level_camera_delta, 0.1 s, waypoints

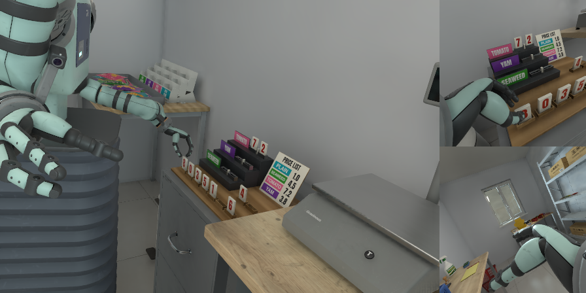R -105 137 298, 94 23 -25, -22 -16 -96, 81, tips 13 -10 103, 18 89 104, 3 90 105. L -77 490 1245, 28 84 -47, -86 1 -51, 20, tips 13 -23 104, 18 -56 105, 3 -55 105. Base. Camera 1276, 4 34 94, 99 -11 0

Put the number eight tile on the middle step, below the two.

R501500499 L503509496499499500493t500496500i500503500m501504500 B500500500
